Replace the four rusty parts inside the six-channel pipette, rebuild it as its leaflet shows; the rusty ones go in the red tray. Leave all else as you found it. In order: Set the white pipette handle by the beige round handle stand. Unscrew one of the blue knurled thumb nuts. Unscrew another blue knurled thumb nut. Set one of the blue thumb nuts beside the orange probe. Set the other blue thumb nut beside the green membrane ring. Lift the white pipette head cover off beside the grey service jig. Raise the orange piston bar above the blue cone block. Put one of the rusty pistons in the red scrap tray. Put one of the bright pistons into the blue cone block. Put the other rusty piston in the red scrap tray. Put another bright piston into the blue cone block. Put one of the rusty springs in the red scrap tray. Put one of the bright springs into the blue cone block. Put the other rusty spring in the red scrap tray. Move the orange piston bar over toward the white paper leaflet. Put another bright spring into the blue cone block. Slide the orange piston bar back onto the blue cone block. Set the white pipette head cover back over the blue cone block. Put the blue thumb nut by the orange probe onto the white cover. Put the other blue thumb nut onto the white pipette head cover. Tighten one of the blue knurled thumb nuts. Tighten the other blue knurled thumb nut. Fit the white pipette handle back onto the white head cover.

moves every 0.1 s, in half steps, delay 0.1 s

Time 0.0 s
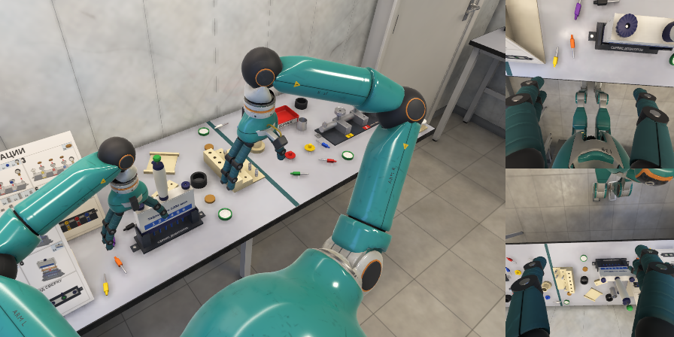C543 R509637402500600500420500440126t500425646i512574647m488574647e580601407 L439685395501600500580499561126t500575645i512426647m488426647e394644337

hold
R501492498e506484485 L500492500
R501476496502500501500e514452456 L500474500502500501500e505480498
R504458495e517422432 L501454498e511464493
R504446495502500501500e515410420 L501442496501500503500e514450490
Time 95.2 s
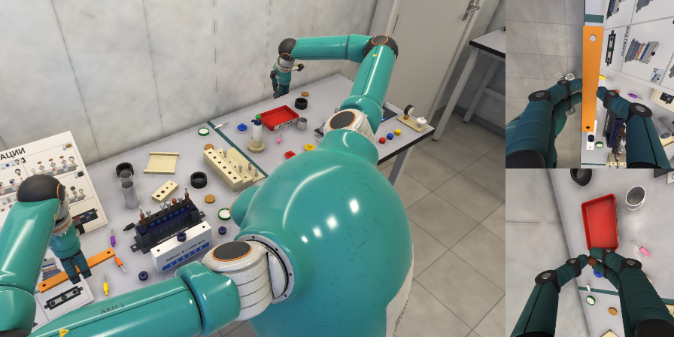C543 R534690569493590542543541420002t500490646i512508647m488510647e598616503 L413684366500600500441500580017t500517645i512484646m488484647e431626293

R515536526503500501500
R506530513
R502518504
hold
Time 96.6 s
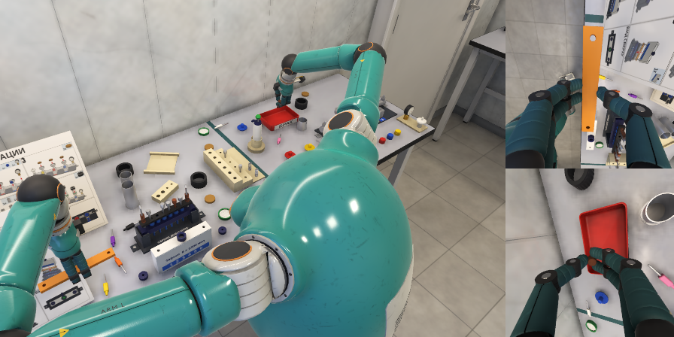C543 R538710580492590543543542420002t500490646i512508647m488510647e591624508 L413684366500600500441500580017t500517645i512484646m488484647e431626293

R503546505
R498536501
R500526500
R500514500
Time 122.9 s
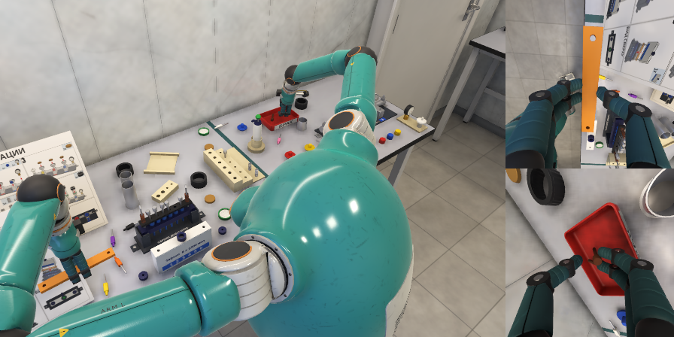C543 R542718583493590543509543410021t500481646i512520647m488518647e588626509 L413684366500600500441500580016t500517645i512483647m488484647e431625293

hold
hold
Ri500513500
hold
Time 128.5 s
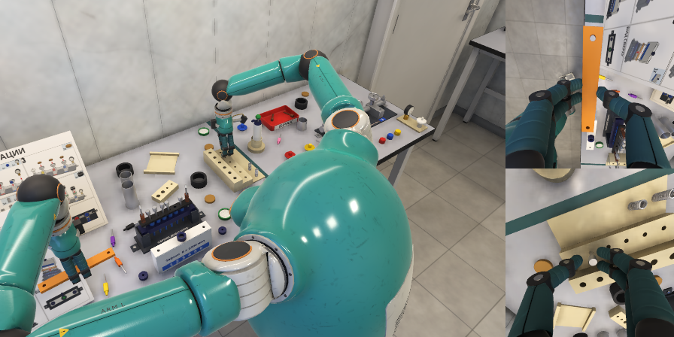C543 R486718511503600492536492407015t500483646i512516647m488516647e554632512 L413684366500600500441500580016t500517645i512483647m488484647e431625293

Rt500505500i500494500m500495500
Rt500505500i500494500m500494500
Rt500505500i500494500m500494500
Rt500505500i500494500m500494500
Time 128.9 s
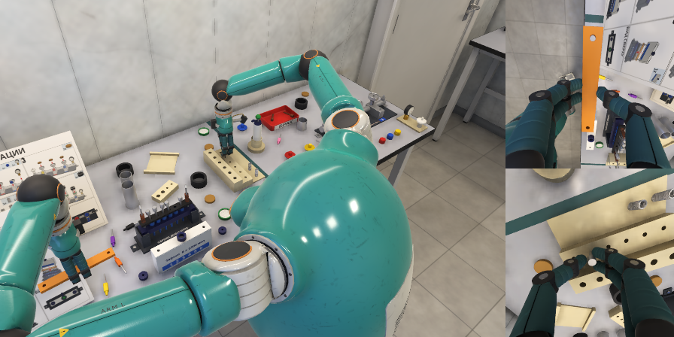C543 R486718511503600492536492407005t500488646i512510647m488511647e554632512 L413684366500600500441500580016t500517645i512483647m488484647e431625293

Rt500502499i500498499m500498499
Rt500503498i500498498m500498498
hold
hold
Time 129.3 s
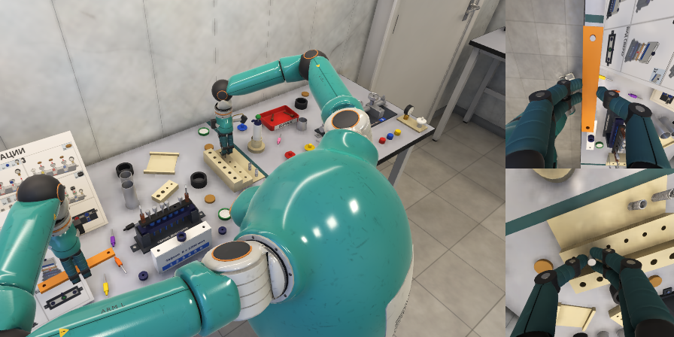C543 R486718511503600492536492407002t500489646i512508647m488509647e554632512 L413684366500600500441500580016t500517645i512483647m488484647e431625293

hold
R499484498
R498466496
R495448489500498500500
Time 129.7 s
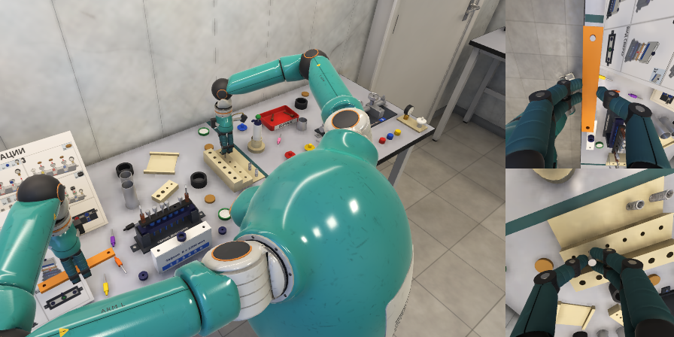C543 R485714511503600492536492407002t500489645i512509647m488509646e554630512 L413684366500600500441500580016t500517645i512483647m488484647e431625293

R490438480
R482430464500496500500e493466495
R475428450500494500500e483464493
R467434434500492500500e471472492
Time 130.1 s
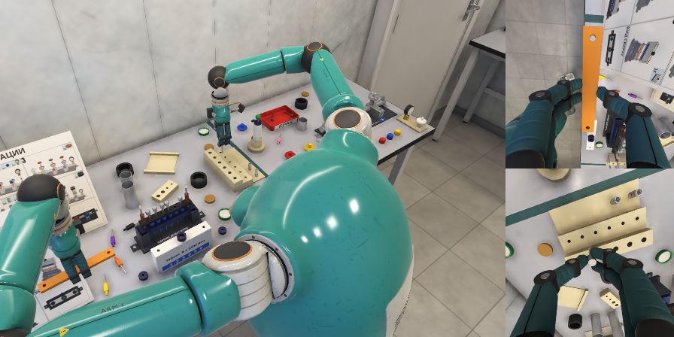C543 R482699503503600493539492408002t500489645i512509647m488509646e553623511 L413683366500600500441500580016t500517645i512483647m488484647e431625293

R462444420499492498500e459480489
R458448416499492498500e453480486
R455452415498490501500e446480482
R458458412498490501500e443482480
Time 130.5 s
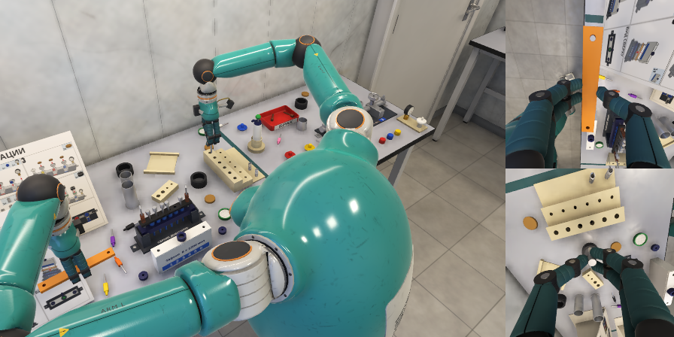C543 R473688485504600492545491411002t500489645i512509647m488509646e543619508 L413684366500600500441500580016t500517645i512483647m488484647e431625293

R456454412500490500500e440480474
R456452412500490500500e437480469
R456454412500490500500e436480465
R456460412499490498500e435480459
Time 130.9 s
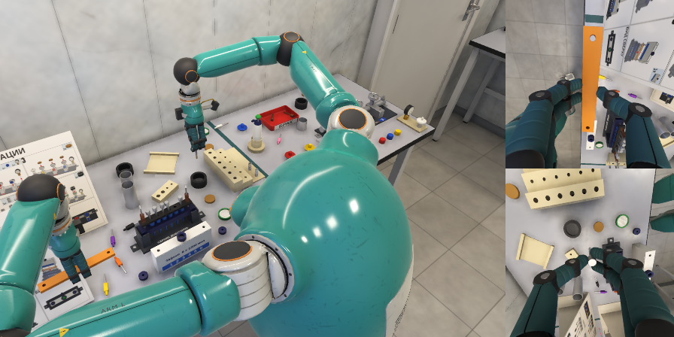C543 R462677463505600493552492415002t500489645i512509647m488509646e529614501 L413684366500600500441500580016t500517645i512483647m488484647e431625293

R455464411498490501500e435482455
R454476409498492501500e435488450
R457502410500492500500e431502447
R460532424500492500500e442516455
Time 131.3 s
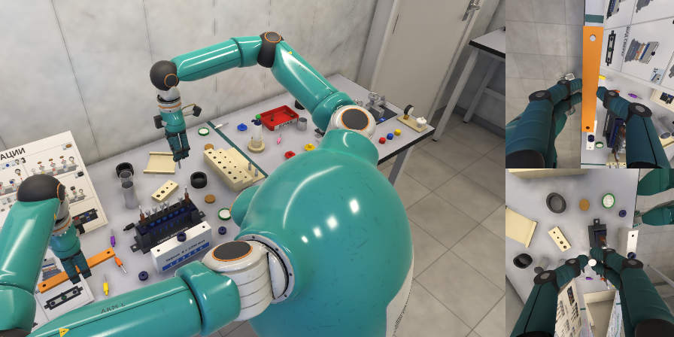C543 R452674444505600493558492419002t500489645i512509647m488509646e514612490 L413684366500600500441500580016t500517645i512483647m488484647e431625293

R469558444
R484568468500498500500
R491562482
R496550493
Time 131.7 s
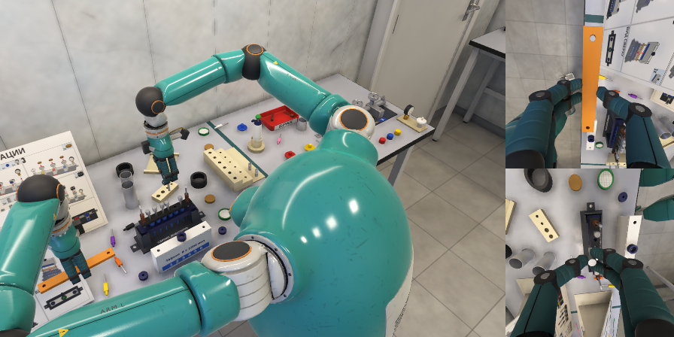C543 R449688437506600493559491420002t500489645i512509647m488509646e506619485 L413684366500600500441500580016t500517645i512483647m488484647e431625293

R499538498
R500520500
R500506500
hold
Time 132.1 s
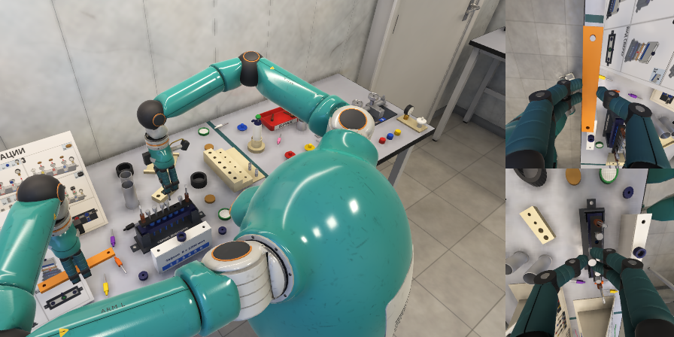C543 R449692437505600493559491420002t500489645i512509647m488509646e506622485 L413684366500600500441500580016t500517645i512483647m488484647e431625293

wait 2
R506500495
R514500488501500502500
R518502487e504490503
R517504489503498501500
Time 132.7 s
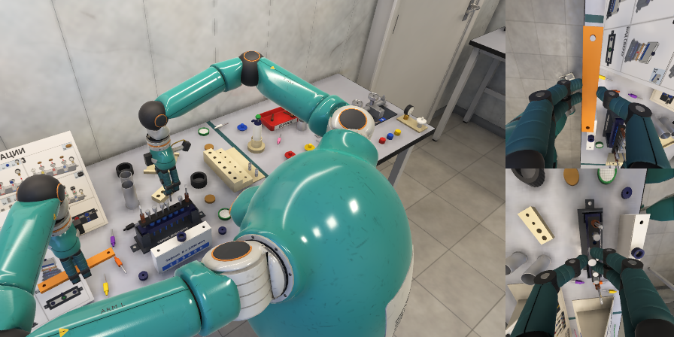C543 R451692435505600494560492420002t500489645i512509647m488509646e506621485 L413684366500600500441500580016t500517645i512483647m488484647e431625293

R510512493 Lt500486494i500514494
R504518498
R500520500
R500518500
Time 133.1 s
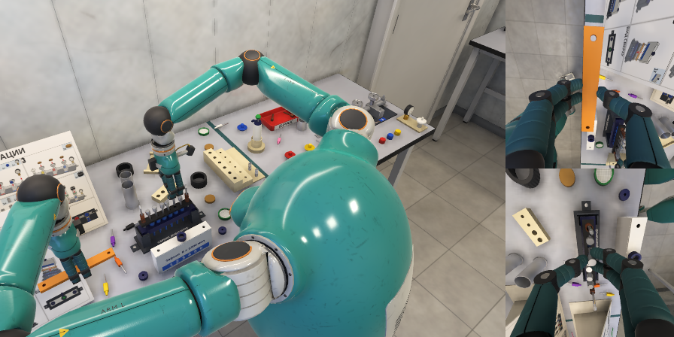C543 R453695434505600495560493420002t500489645i512509647m488509646e506622485 L413684366500600500441500580016t500518645i512484646m488484646e431625293

R500516500
R500512500
R500506500
hold
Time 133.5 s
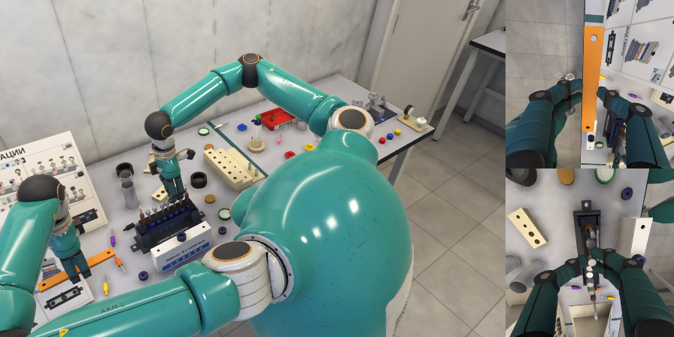C543 R453698434505600495560493420002t500489645i512509647m488509646e506624485 L413684366500600500441500580016t500518645i512484646m488484646e431625293

hold
R500510500
R500520500
R500522500
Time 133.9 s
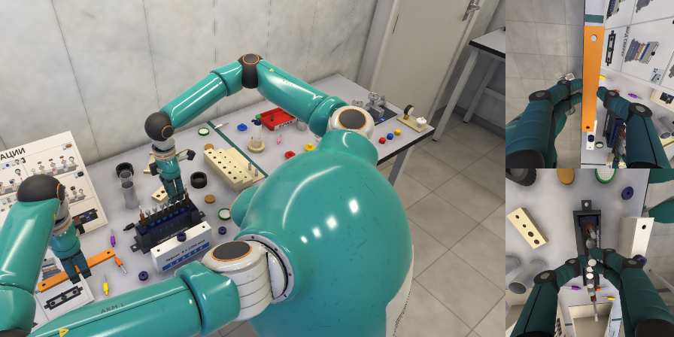C543 R453699434505600494560493421002t500489645i512509647m488509646e505625485 L413684366500600500441500580016t500518645i512484646m488484646e431625293

R500516500
R500510500
hold
hold
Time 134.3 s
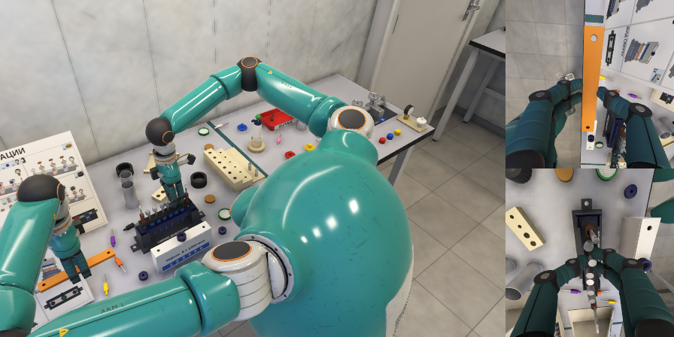C543 R453702434505600494560493420002t500490645i512508646m488509646e505627485 L413684366500600500441500580016t500518645i512484646m488484646e431625293

hold
Rt500501500i500499500m500499500
Rt500499500i500500501m500500501
Rt500498500i500502500m500502500 Lt500485494i500512495
